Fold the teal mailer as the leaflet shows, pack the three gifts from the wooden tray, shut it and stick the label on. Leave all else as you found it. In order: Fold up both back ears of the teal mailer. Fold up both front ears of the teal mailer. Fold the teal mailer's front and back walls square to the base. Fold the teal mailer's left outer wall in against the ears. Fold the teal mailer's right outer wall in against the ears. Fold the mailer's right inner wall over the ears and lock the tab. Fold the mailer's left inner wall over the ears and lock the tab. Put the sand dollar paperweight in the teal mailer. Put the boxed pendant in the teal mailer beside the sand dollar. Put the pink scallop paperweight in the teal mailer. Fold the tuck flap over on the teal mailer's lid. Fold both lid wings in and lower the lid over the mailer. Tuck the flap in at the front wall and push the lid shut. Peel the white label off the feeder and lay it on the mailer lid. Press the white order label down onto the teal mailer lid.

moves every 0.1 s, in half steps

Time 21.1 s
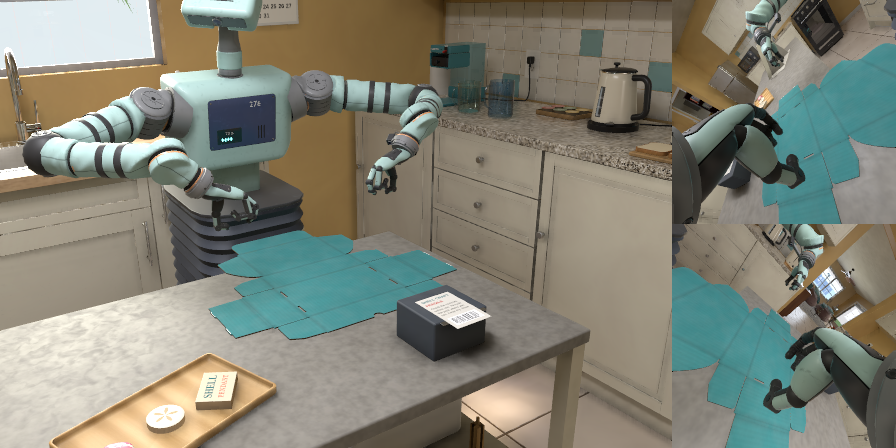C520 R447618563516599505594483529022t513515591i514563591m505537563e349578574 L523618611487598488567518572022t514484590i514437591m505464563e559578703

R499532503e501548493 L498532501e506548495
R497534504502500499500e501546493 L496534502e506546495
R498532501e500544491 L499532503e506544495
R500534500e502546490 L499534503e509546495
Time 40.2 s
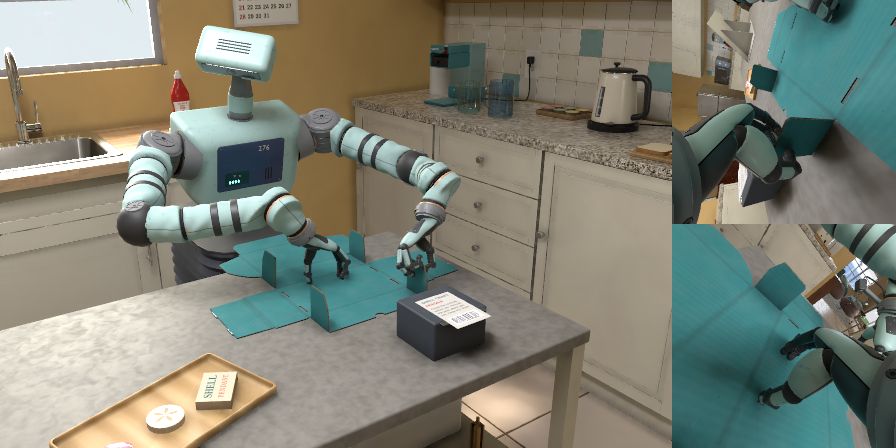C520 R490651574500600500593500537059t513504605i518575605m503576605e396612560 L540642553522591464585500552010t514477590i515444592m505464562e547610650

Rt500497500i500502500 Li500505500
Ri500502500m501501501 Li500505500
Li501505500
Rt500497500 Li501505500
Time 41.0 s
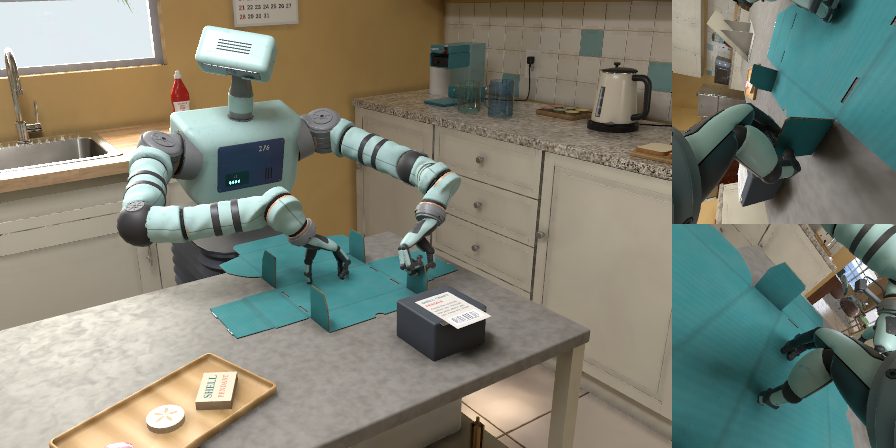C520 R490651574500600500593500537060t513503605i518577605m503576605e396612560 L540642553522591464585500552003t514475590i516456592m505464562e547610650

Rt500496499 Lt500499500i500501499m500499500
Lt500499501i500502501m500500501
Rt500495499 Lt500498499i500502500m500500501
Lt501493497i501505497m500500497
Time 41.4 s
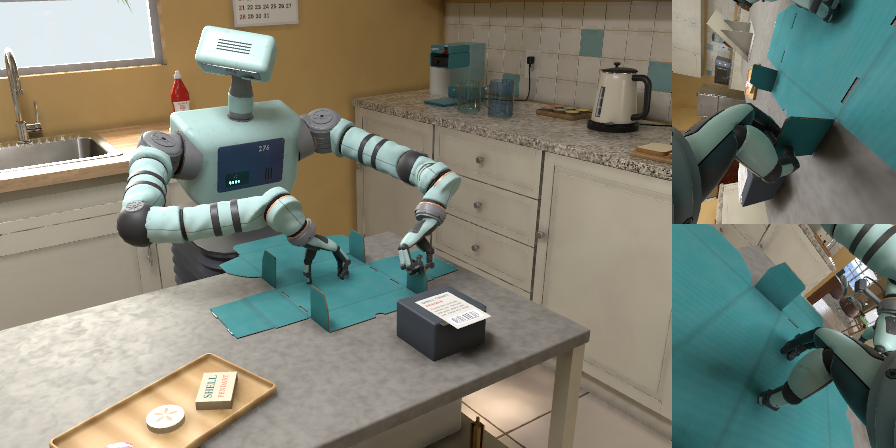C520 R490651574501600500593499537061t513502604i518577605m503576605e396612560 L540642553522591464585500552000t515472590i516458591m505463562e547610650

Rm501503502 Lt501491496i502507495m500500497
L496494504503500501500i501506496
L492488511506500504500t501490496i502507496m500500497
L486484521510500506500
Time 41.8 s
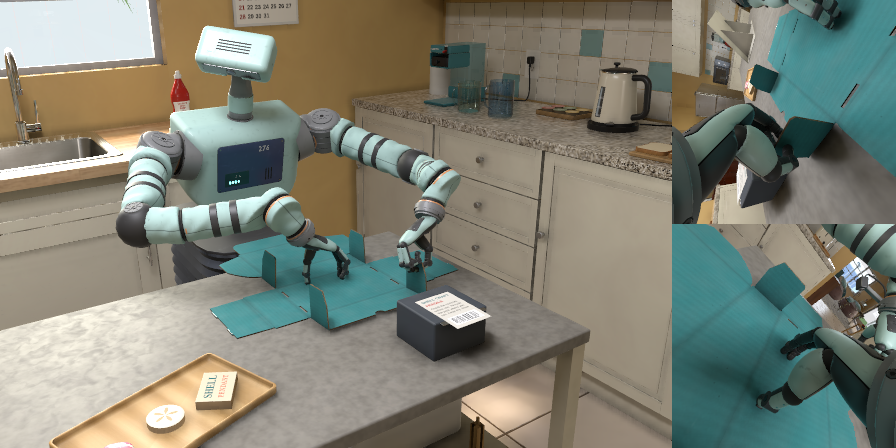C520 R490651574502600500593499537064t513500604i518576605m504576605e396612560 L539641554520592467585500552000t515471590i516459591m505462559e547610650

Rt500499500 L481482530513500509500i501507495
Rt500500501 L475484539517500512500m500500498
L472486546520500512500m500500498
Rt500501501 L470496547521500514500t503488494i502508494m500500498
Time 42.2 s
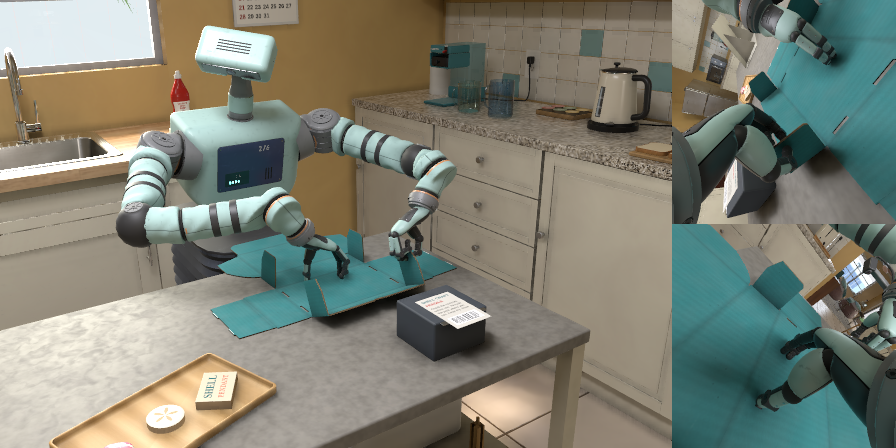C520 R490651575501600500593499537064t513500605i518576605m505576605e396612560 L533638563513597479585500553000t513471591i517459591m505462556e550607653

Rt500503500i500499500m499500501 L470506547522500516500
Rt500509500i500495500m499497500 L473518543522500513500i502508495m500500498
Rt500516500i499491500m499495500 L475528539522500512500
Rt501518500i499491500m499494500 L481532530517500512500
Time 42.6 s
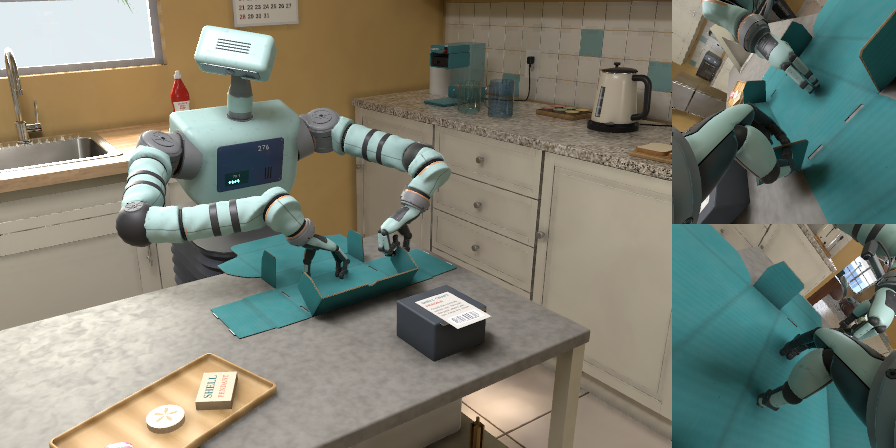C520 R490651575501600500593499537059t512503605i518572605m504576605e396612560 L527640573505600493585500553000t511473592i517461590m506461551e552607656

Rt501514500i500494500m499495500 L489532519513500509500t506486493i501505497m500501501
Rt501508500i500499500m500498500 L496528509510502506500t505486493i501505496
Rt501504500i500501500m500501500 Lt505485493
Rt501502500i500502500 L502516499
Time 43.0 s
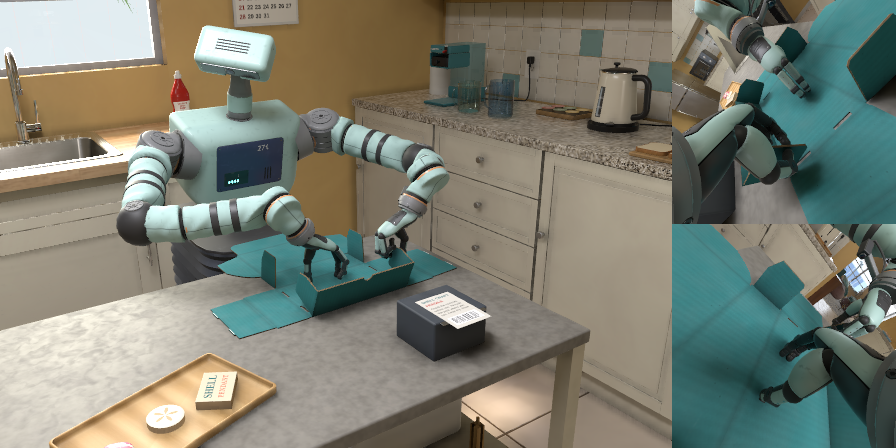C520 R489651575500600500593500537053t512506605i517571605m504573605e396612560 L526643575503600498585499552000t512474591i517463589m506460552e552608657

Rt501500500i500503500m500502500
Rt500499500
Ri500504500
Rt500498500 Lt502488495
L506502495498498501500t501495499i500502499m500501500
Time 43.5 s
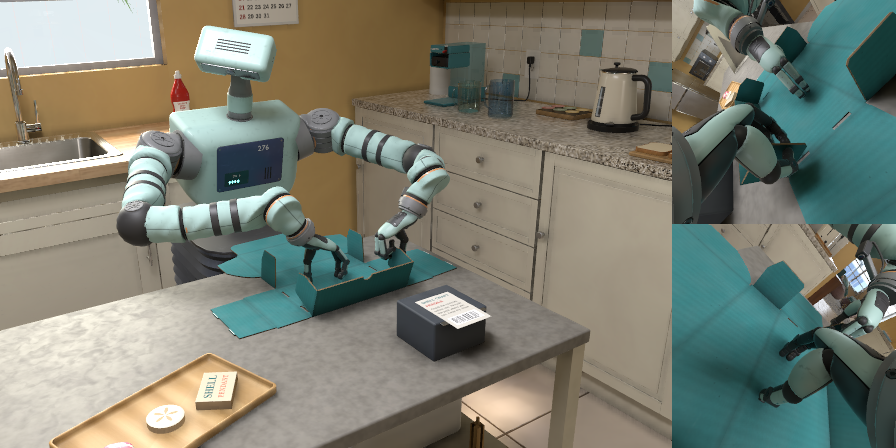C520 R490651574500600500593500537054t513506605i518571605m504574605e396612560 L526643575502600498585499552000t513474591i517462589m506460553e552608657

Ri500505500 L508496489495498498500t500501500i500499500m500500501
Rm500502501 L512480480489500496500
Rt500497500 L517460471486500494500t499502500i499498501
L520452468482498491500t500502500i500498501m500500499
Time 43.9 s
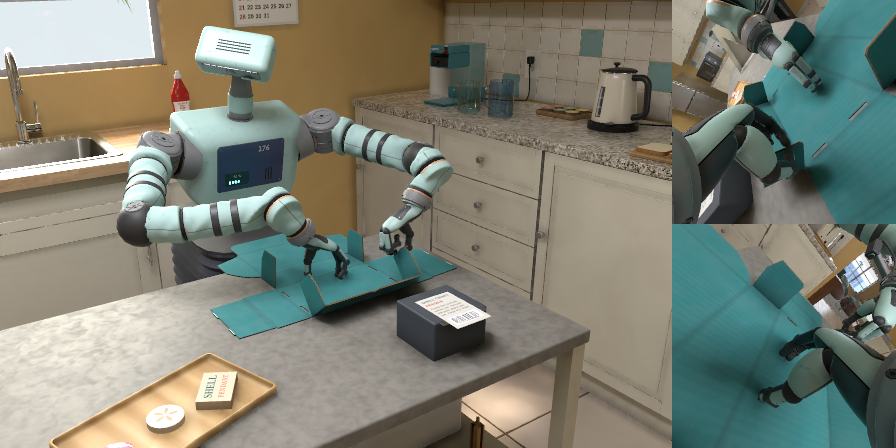C520 R490651574500600500593500537055t514505605i518572605m504574605e396612560 L529637569506599490585500553003t512475591i517460590m506460554e551606655

L520452465483494493500i499497501m500501500
R498504501i500503500 L516454461489482496500t501506499i499487501m500501503
R498496501t499501500i500498500m499498501 L511458459494470501500t500510500i497482501m500501504
R488486508495498498500t499507500i500492500m499493501 L503466462498454510500t499512500i498481501m500502506
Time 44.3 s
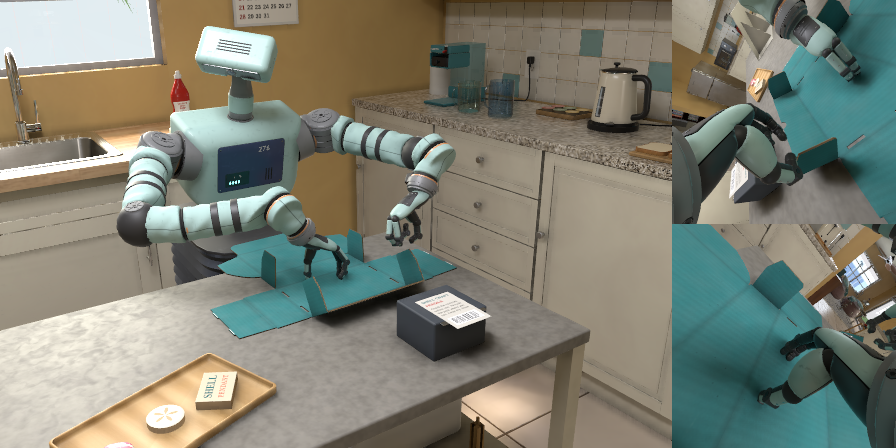C520 R490650574500600500593500537056t513505605i518574605m504573606e396611560 L533628560509598485575503566017t513483591i515446591m506461556e550602652

R476476519489494496500t500511500i500488500m499488500 L496474466505442518500t499508500m499502506
R463472530483490493500t500511500i500489500m500489500 L485486470509434518500t500502499i499494500e492474484
R455474539477486489500t500504499i500497499m500498499 L476498470513428516500t501498499
R449480541471484488500t500499500i500499500m500498500 L472510467513428512500t502496500m500500501
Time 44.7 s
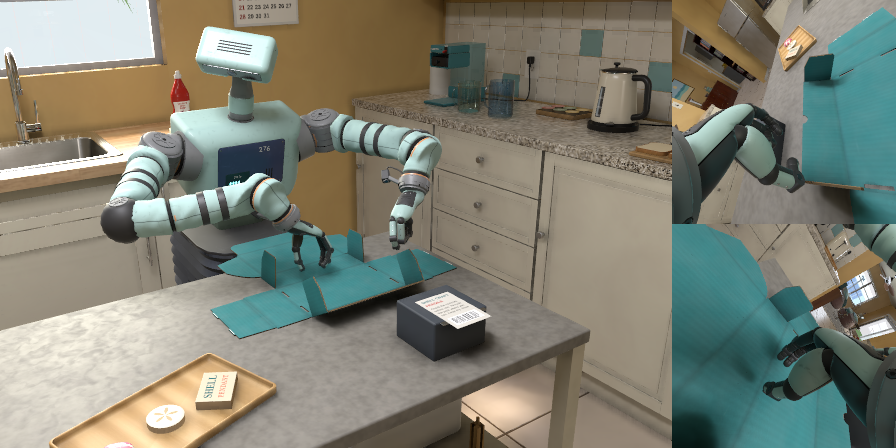C520 R482645581508598484589500545036t513515604i518563605m503564605e389609559 L529627553501600496532503595024t513487590i514437591m505463562e548596649

R447488542466480486500t500502500i500498500m500498500 L467520465514430506500t501497500
R451498541466480486500t500505500i500496500m500497500 L466526468515440503500
R457506535471482488500t500501500i500499500 L469524471512450501500
R469514527480486492500t500502500i500499500m500499500 L480516483507468496500
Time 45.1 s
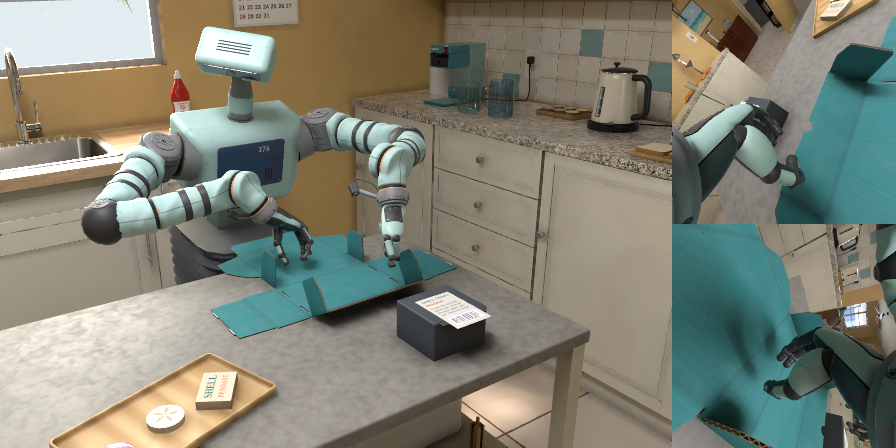C520 R472645588522591464582503557032t513517604i518561605m503561605e379609560 L523632547498600506491494599022t513485590i514437591m505463562e541592640

R479520520486492494500 L491506496
R489514514492496497500t500501500 L499502503500498500500
L502498504
hold
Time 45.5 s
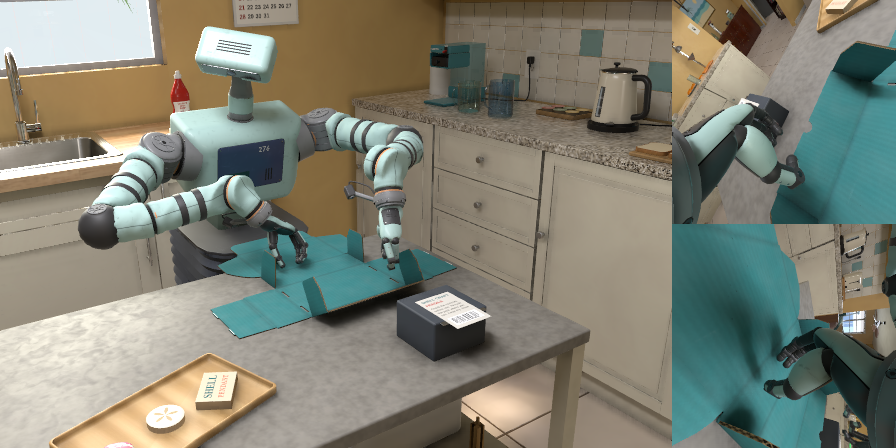C520 R470648590524588460581504559030t513518605i518561605m503561605e376612561 L522632546499600507489493599022t513485590i514437591m505463562e539592638

hold
hold
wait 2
L498498505
hold
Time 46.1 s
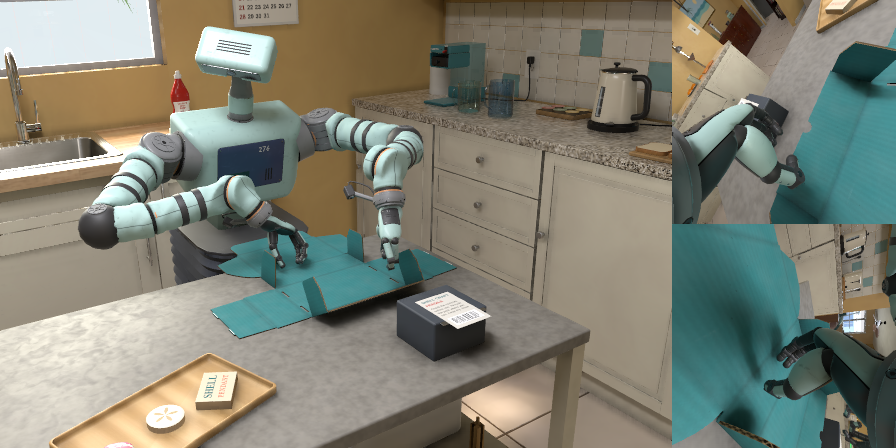C520 R470648589524588460581504559030t513518605i518561605m503561605e377612561 L522632546499600507489493599022t513485590i514437591m505463562e539592639

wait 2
Lt500501502i500498503m500500502
Lt501506509i500491510m500499515
Lt501515513i501481513m499483534
Lt501522510i503480509m498462539
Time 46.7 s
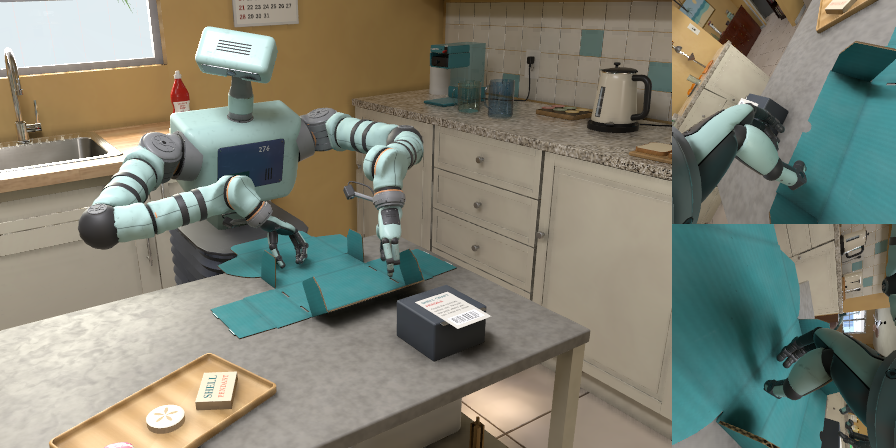C520 R470648589524588460581504559030t513518605i518561605m503561605e377612560 L522633546499600507489493599042t514494601i514422604m504457588e539592639

Lt499519505i504485503m499454528
Lm500462510
Lt498505499i502497499m500479500
hold
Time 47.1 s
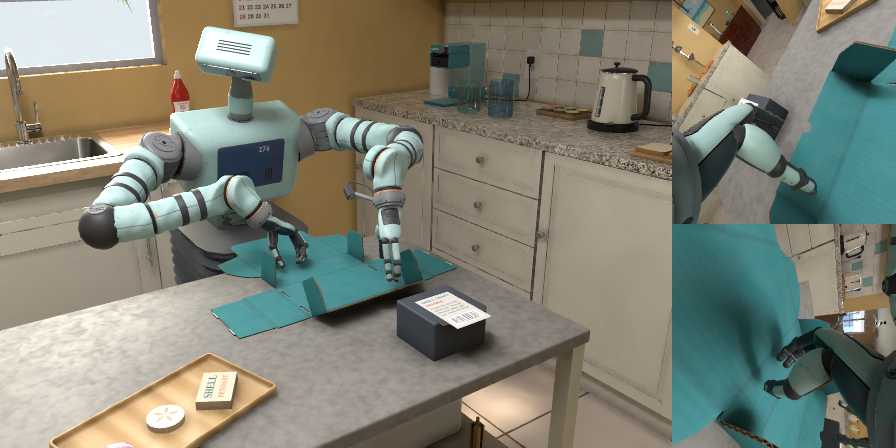C520 R470648589524588460581504559030t513518605i518561605m503561605e377612560 L522633546499600507489493599081t513510603i517412605m503412605e539592639

hold
Lt500501500m500499500
hold
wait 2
R499504503500498500500 L502520504503498501500t500497501i500501500m500503500
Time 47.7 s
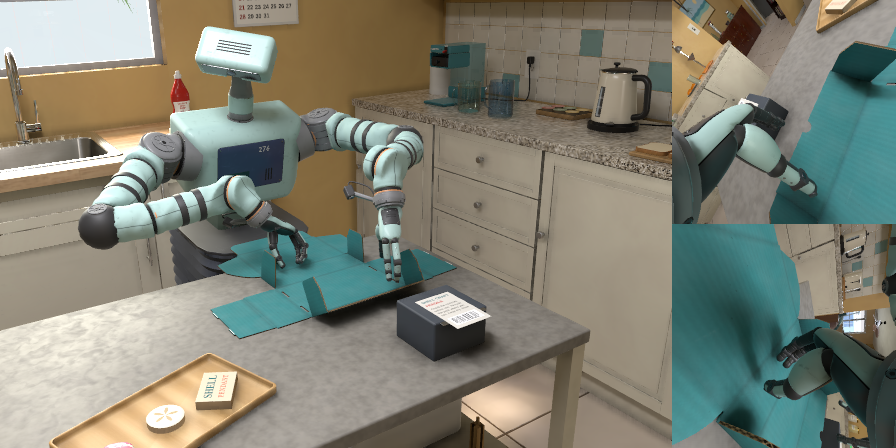C520 R470648589524588460581504559030t513518605i518561605m503561605e377612560 L522633546499600507488493599081t513511603i518414605m503411605e539592639

R497512504499496498500 L503544505504498500500t500495501i500502500m500505500
R497514504m500501500 L499550512504498500500
R497512504500498500500 L494546519t500496501i500499500
R499512503i500501500 L488530524t500492502i500502500m500504500
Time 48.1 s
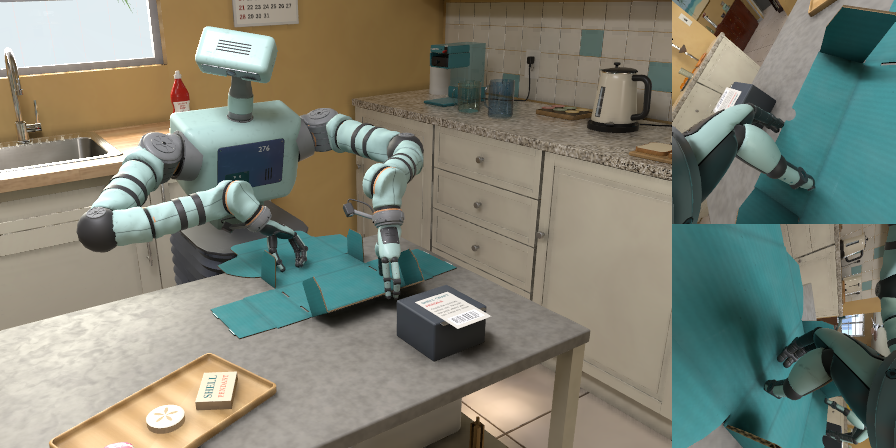C520 R470650590526588461580503560030t513518605i517560605m503561605e375614561 L522644549499600510487490599077t513505605i517416606m503415605e540597639

R499516503 L485510528t500499500i501495498m500501500
L480490531503500501500
Ri502503502 L476474532t500503499i502508502
Ri503504502 L477460530i502513504
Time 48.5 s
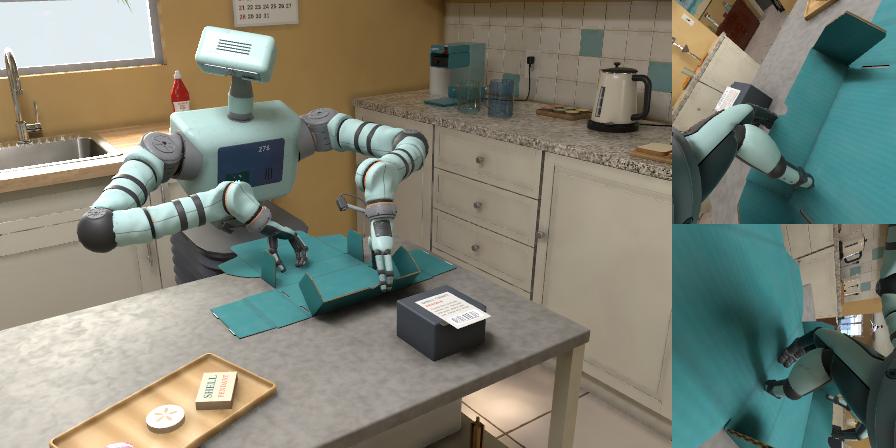C520 R470650590527588461580503561030t513518605i516558604m503561605e375615562 L518640555499600509486491599081t513505605i516407602m503416605e543595643

Ri503505502 L480452528505502502500t500501500i503515505
Ri504505502 L480448528i503514504
Ri504506502 L480448528504502500500t500497500i502509502m500503500
Ri505506502 L479450529507502501500t500495500i500504501m500505500
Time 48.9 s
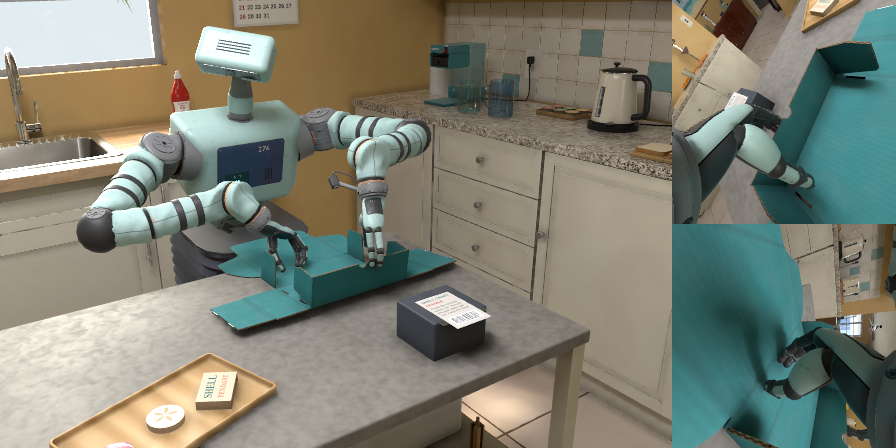C520 R470650590527588461580502560030t513518605i516559604m503561605e375615562 L514630561498599512487488598074t513503605i518416605m503418605e545589645

Ri504507502 L480450531i500501500m500505500
L478450531505500502500t500499500i500504501m500501500
Ri505507502 L476452532507500501500t500495501i500508501m500501500
Ri505508503 L475456535507502501500t500489501i500513502m500503500
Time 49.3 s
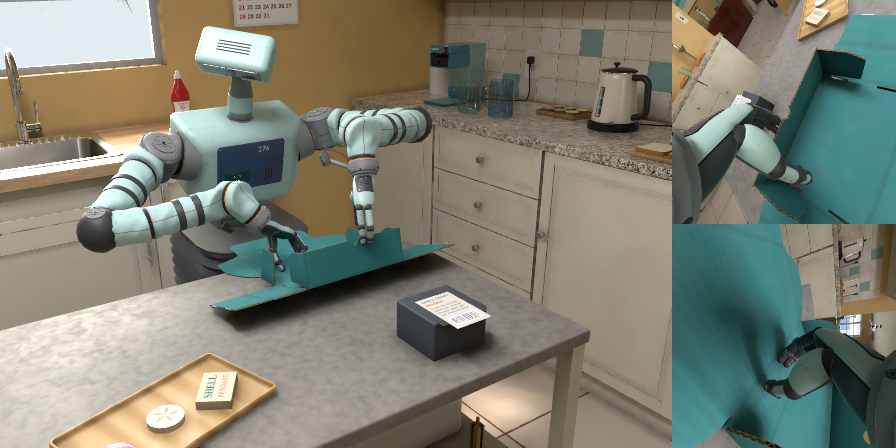C520 R470650590527588461580502560030t513518605i517559605m503561605e375615561 L509620568498599516487484598068t513499605i517416605m503420605e546581647

L473458536507502501500t500489501
Ri506509502 L474462538507500501500t500492501
L472468539507500501500t500503500i501504501m500499500
Ri506510501 L472472541508500503500t500506500i501502501
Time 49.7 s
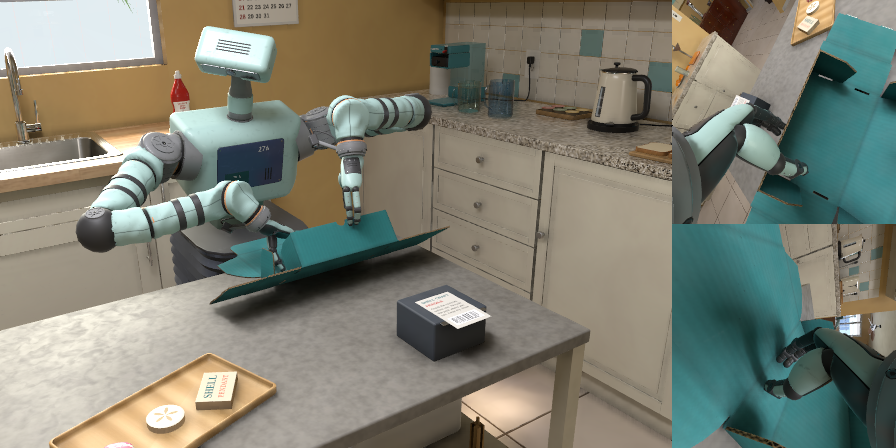C520 R470650590527588461580502560030t513518605i517559606m503561605e375615561 L503612576497598520487480597059t513492606i516419606m503422605e546574649

Ri506510501 L471476544508500503500
Ri506511501 L468480548507502501500
L468484548505502502500t500499499i501507500m500501500
Ri506511501 L468488548505500502500t500497499i501507500m500502500
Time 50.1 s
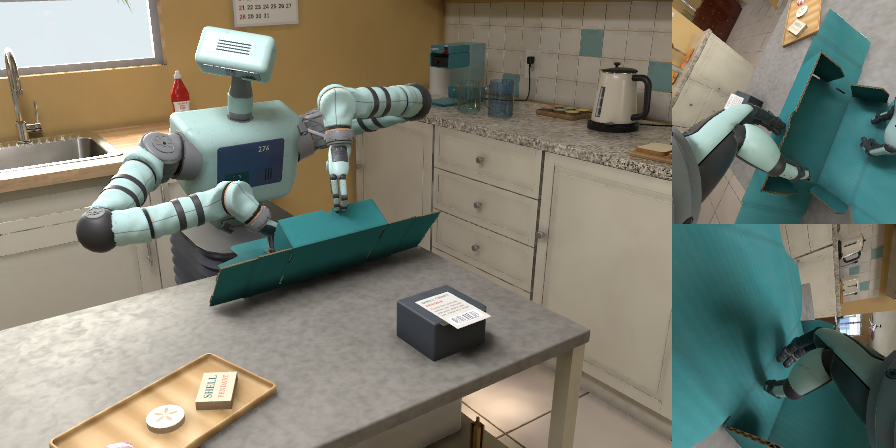C520 R470650590527588461580502560030t513518605i518559605m503561605e375615561 L496609586496597524487476596062t513495605i517420606m503421605e546569652

Ri506512501 L468494548t500496500i501507500
L469500549t500493500i501509500m500505500
L469506549t500492499i501510500m500505500
L473510545t500492499i500510500m500505500
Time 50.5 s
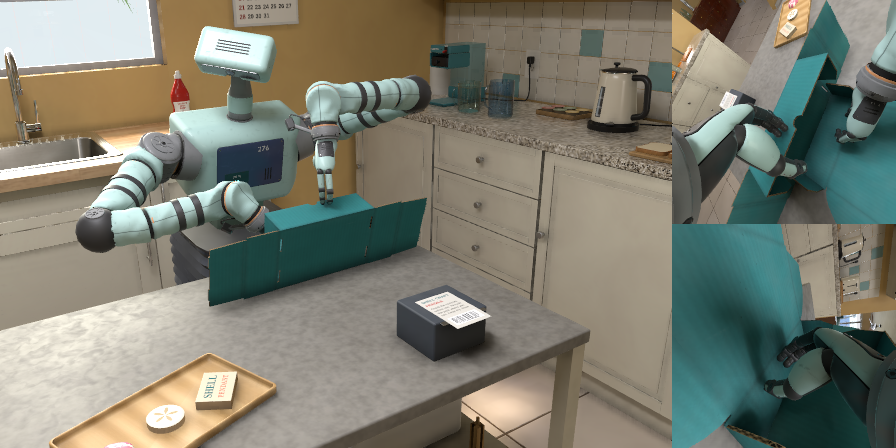C520 R470650590527588461580502560031t513518605i518560605m503561605e375615561 L489609597497597524487476596047t513487605i518428605m503427605e546565655

L480512539t500490498i499511499m500507499
Ri506511502 L484512530t499507500i500499500m500501500
Ri506512502 L488508522i500495500
L495504512i500492501m500497501
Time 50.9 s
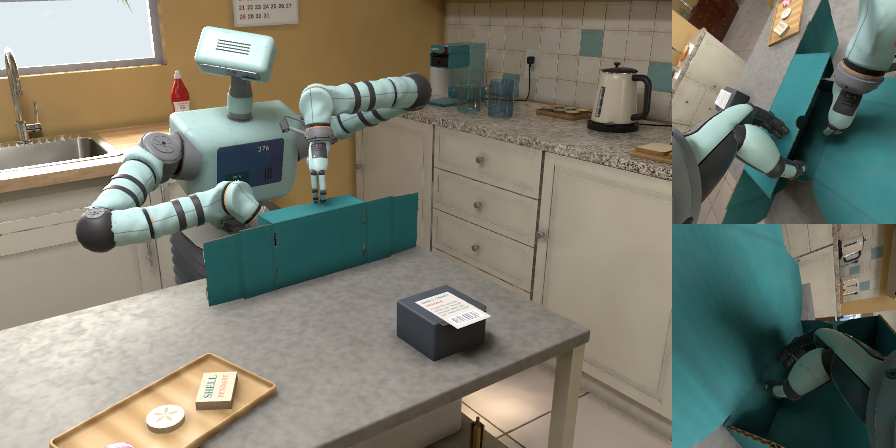C520 R470650590527588461580502560030t513518605i518560605m503561605e375615561 L486611603496597525487475596047t512490605i518432605m503429605e547563656

Lt500505500i500493500
Li500493500
Li500493500
R499518503i507513502 Li500493500m500498501
L502504499i500492500
Ri507514502e501506506 L501506497e498500496
